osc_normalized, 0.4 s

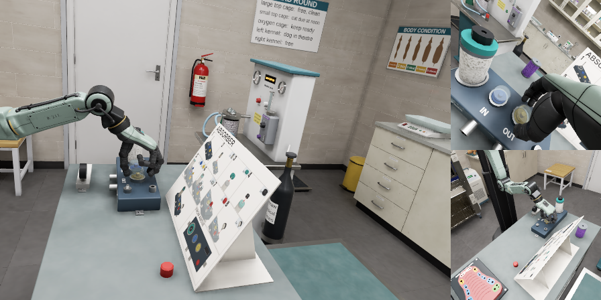R 557 312 80, 0 0 -100, 72 69 0, 55, tips 20 19 149, 31 93 150, 8 92 150, -13 48 80. Base. Camera 1038 -528 524, -23 92 -33, 95 29 15

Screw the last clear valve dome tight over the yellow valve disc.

[-0.008, 0.083, -0.002, 0.000, 0.000, 0.000, 0.06, -0.007, 0.004, 0.000, 0.000, 0.000, 0.000, 0.000, 0.000, 0.000, 0.000, 0.000, 0.000, 0.000, 0.000, 0.000]
